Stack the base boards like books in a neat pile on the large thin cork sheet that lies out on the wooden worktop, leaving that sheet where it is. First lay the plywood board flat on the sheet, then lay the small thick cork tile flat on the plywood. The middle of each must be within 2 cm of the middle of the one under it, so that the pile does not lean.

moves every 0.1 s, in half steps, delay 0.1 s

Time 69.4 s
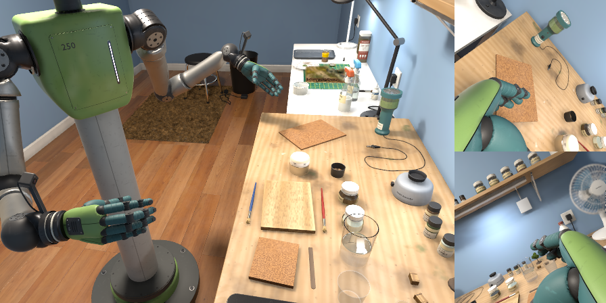C533 R448610374577520560563459434096t515488623i521606624m504606625r487607622l472604602e344636422 L534612534521528406415458469096t515512623i521394624m504394625r487393622l472396602e427630578

hold
Lt507496501i500497499m500499500
Lt537474501i501491496m500491499r500496499
Lt558443487i503475486m500478495r499487495l497496497
Lt551418467i505469479m500461482r497472485l494491493
Lt512411453i505470475m500464479r496469480l490484486
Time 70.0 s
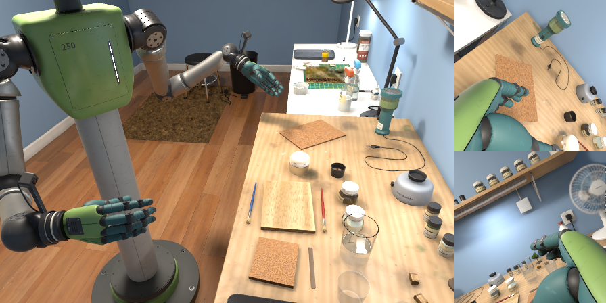C533 R448610374577520560563459434096t515488623i521606624m504606625r487607622l472604602e344636422 L534612534521528406415458469090t551490624i522386620m504384624r487388620l471395602e427630578

Lt487437463i503485485m501480487r496478484l491484485
Lt479467481i501496496m501493493r498491492l494492492
Lt487490496i501498498m500501501l497497497
Lt494502506i501507506m500530518r500513510l499501500
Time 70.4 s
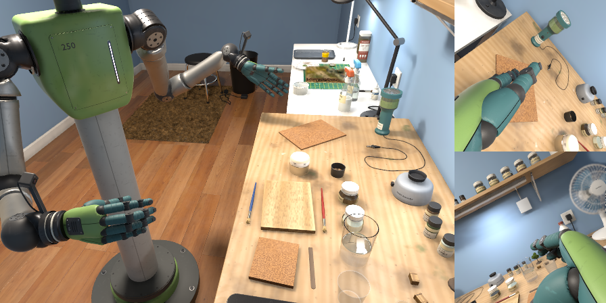C533 R448610374577520560563459434096t515488623i521606624m504606625r487607622l472604602e344636422 L534612534521528406415458469031t564401577i526360601m504350606r483358601l462381591e427630578

Lt491510513i502519515m500585512r503561520l502525513
Lt484517516i502528519m501605471r506598491l512567505
Lt478518511i502520513m501576441r507587450l517578471
Lt481512505i500513506r504544439l511552450
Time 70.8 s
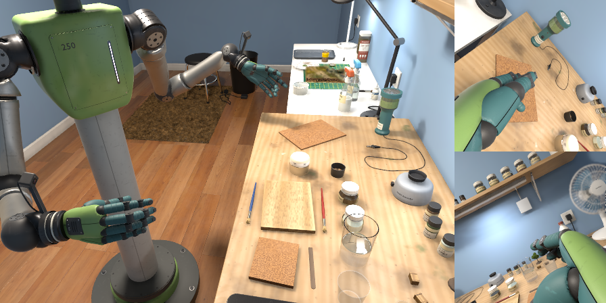C533 R448610374577520560563459434096t515488623i521606624m504606625r487607622l472604602e344636422 L534612534521528406415458469000t551408589i528377615m505432618r487418620l467411606e427630578

Lt490507502i500506502m500502477l506515460
Lt497503500m500500494r500499488l503499483
Lt500502501m500499498l501499495
Rt507504501i500503499m500501500 Lt500502500
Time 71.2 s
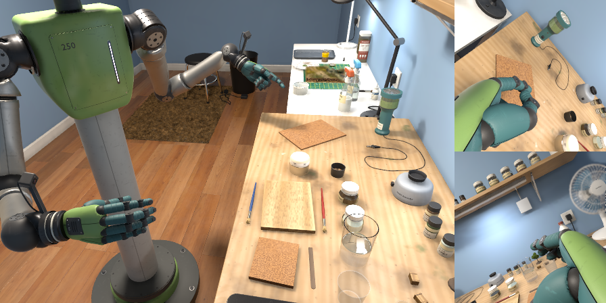C533 R448610374577520560563459434096t515488623i521606624m504606625r487607622l472604602e344636422 L534612534521528406415458469000t533420594i529390621m505460565r490462559l478463557e427630578

Rt537527501i501509496m500509499r500504499
Rt558557487i503525486m500522495r499513495l497504497
Rt551582467i505531479m500539482r497528485l494509493
Rt512589453i505530475m500536479r495531480l490516486
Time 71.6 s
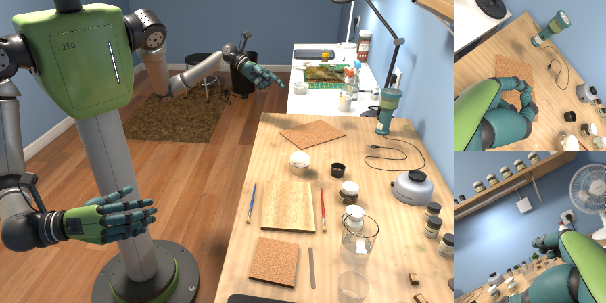C533 R448610374577520560563459434089t551511624i522614621m504616624r487611620l471605602e344636422 L534612534521528406415458469000t533422594i529390621m505459564r490462559l478462555e427630578

Rt487563463i503515485l491516485
Rt479533481i501504496m501508493r498509492l494508492
Rt487510496i501502498m501499501l497503497
Rt493498506i501493506m500468519r501487510l499499500
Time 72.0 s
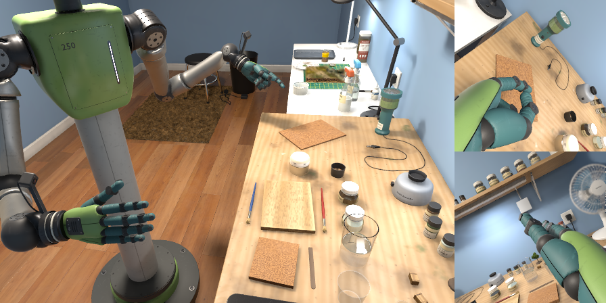C533 R448610374577520560563459434032t564599577i526640601m504652604r483642601l462619591e344636422 L534612534521528406415458469000t533422594i529390621m505459564r490462559l478462555e427630578

Rt491489513i502481515m500414514r503444521l502475513
Rt484483516i502472519m501394471r506404494l512433505
Rt478482512i502480513m501424444r507411454l516422472
Rt483488505i500487506r503452439l511448452
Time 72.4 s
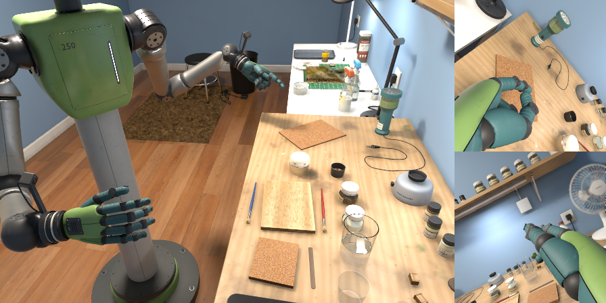C533 R448610374577520560563459434000t551591589i528623615m504568618r487585621l467589606e344636422 L534612534521528406415458469000t533422594i529390621m505459564r490462559l478462555e427630578

Rt490493502i500494502m500497480r501490460l506485460
Rm500500493l503500485
Rt499498502m500501495r500501496l501501495
R508498505501502504500t500498500l501500496 L500500488503500501500
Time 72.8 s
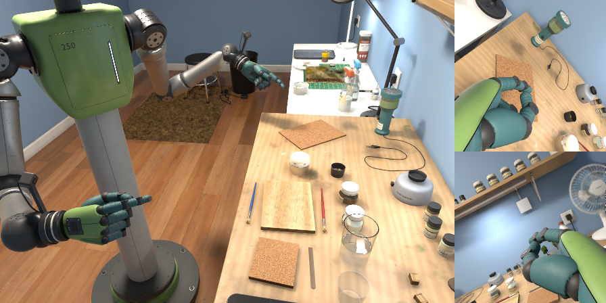C533 R448610374577520560563459434000t533580594i529610621m505539568r490537561l477537558e344636422 L534612534521528406415458469000t533422594i529390621m505459564r490462559l478462555e427630578

R522494512502502511500t499499500l500500498 L498498471506502501500
R538490518502504518500t500499499l500500499 L496498450509504503500
R549488523504506524500l500500499 L495498434513506506500
R559484528504508528500 L494498421516506506500
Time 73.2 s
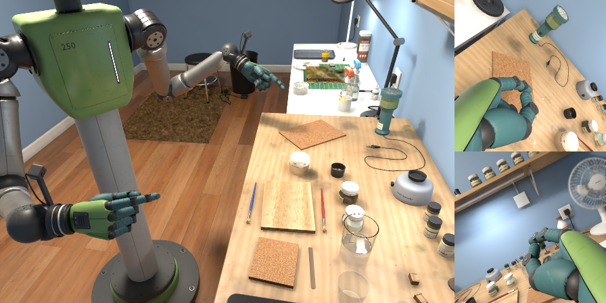C533 R453609376576525559564464432000t533578594i529610621m505541564r490538559l478537555e344635420 L534611528519532407415459469000t533422594i529390621m505459564r490462559l478462555e430630578

R567482533505508533500 L493496412518506505500
R572482534506510534500 L492496407518508505500
R576480536506510534500 L493496405520508506500
R575480535506510534500e585474480 L494496406520506506500
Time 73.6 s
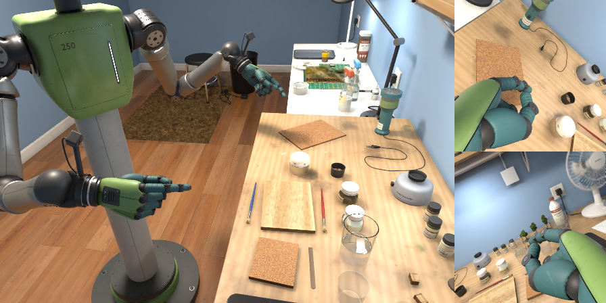C533 R467606383572541556567483427000t533578594i529610621m505541564r490538559l478537554e350630412 L532611509513544411415459468000t533422594i529390621m505459564r490462559l478462554e442630578

R577480534506510534500e590464477 L494496406519506507500
R580482534506510534500e580444458 L493498405519508507500
R580488534504508536500e570424443 L492502407519508507500
R582496535504508536500e572410441 L493508405519508507500
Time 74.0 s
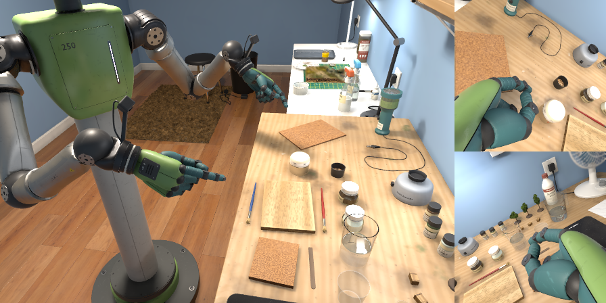C533 R484603391563556554563503423000t533578594i529610621m505541564r490538559l478537554e368622405 L530611489506557418415460466000t533422594i529390621m505459564r490462559l478462554e462627573

R581510533506510534500e576412460 L495518405519508507500
R580526531505510533500e586430492 L494528406518508505500
R583544532505508533500 L492538407518508505500
R576560532504508531500 L492550414516508506500
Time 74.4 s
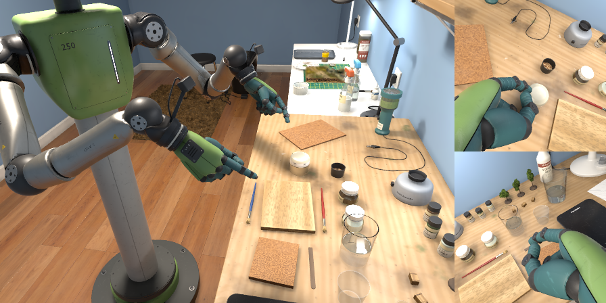C533 R501606398551569552555521419000t533578594i529610621m505541564r490538559l478537554e385604397 L528615469499568427415461465000t533422594i529390621m505459564r490462559l478462554e480623560

R567574530504508528500e576458536 L493558423515506505500
R556584523503506522500e557454522 L496564438512504504500
R544590517503504515500e544458517 L497566452509504503500
R531592511502502511500e531470515 L497566466
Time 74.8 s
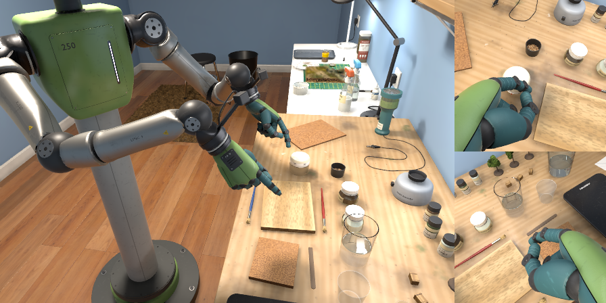C533 R515622404538576552545535417000t533578594i529610621m505541564r490538559l478537554e402594404 L527628452494576435415462464000t533422594i529390621m505459564r490462559l478462554e485624545

R518588505502502506500e521484515 L497562481503502501500
R508576505e513496513 L497554492
R503560501e505500508 L499542498
R500536500500500500500e503500505 L500524500
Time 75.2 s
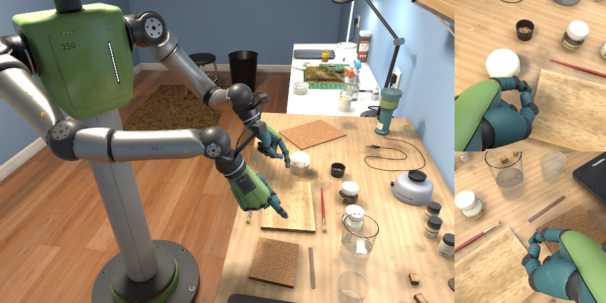C533 R520640405534578553541538417000t533578594i529610621m505541564r490538559l478537554e407590408 L526642447491578438415462464000t533422594i529390621m505459564r490462559l478462554e482627543

R500516500
L500502500
hold
hold
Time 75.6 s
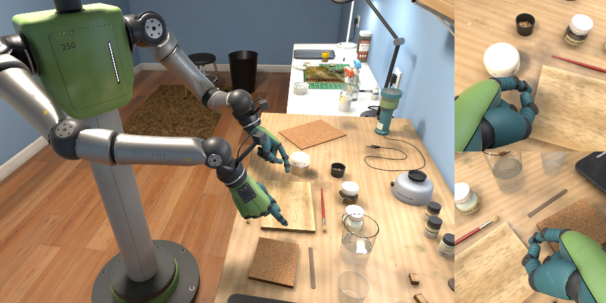C533 R520645405534578553541538417000t533578594i529610621m505541564r490538559l478537554e408590408 L526645447492578438415462464000t533422594i529390621m505459564r490462559l478462554e481627544

R499510498 L503508501
R501522494e505496504 L507518500
R503530493e509490506 L510526501
R503530493e511492510 L508528502
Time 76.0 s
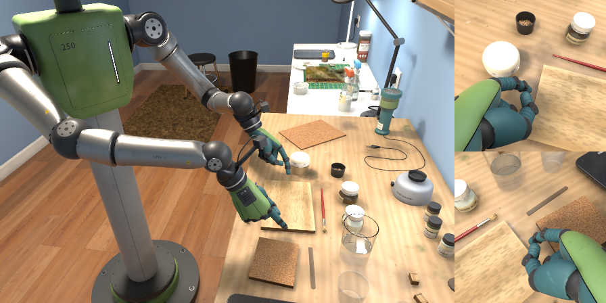C533 R520648404534578553541538417000t533578594i529610621m505541564r490538559l478537554e408590409 L527647447492578438415462464000t533422594i529390621m505459564r490462559l478462554e480628544

R501528497e509498511 L506528501
R502524499 L502522499
R500520500 L500518500
R500514500 L500514500
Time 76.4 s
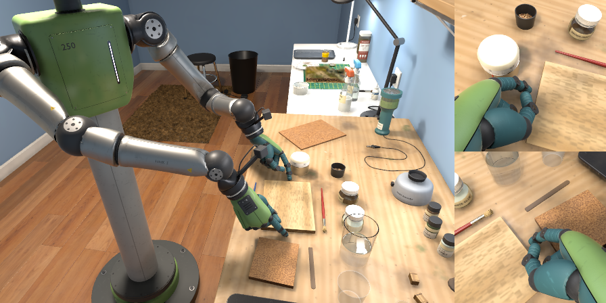C533 R520654404534578553541538417000t533578594i529610621m505541564r490538559l478537554e410589411 L528653447492578438415462464000t533422594i529390621m505459564r490462559l478462554e479628545

R498512501i499500501 L500510500
Ri498500501 Li499500501
Ri498501500 Li498500501
Li498499500
